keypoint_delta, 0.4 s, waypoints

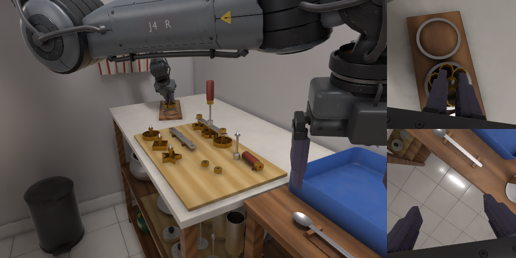R 179 180 266, 9 99 13, 96 -5 -27, 94. L -130 357 1267, 15 84 52, 96 0 -27, 17. Base. Camera 417, -1 38 92, 100 3 0

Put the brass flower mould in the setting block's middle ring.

R500500500 L497509491487491516519491507
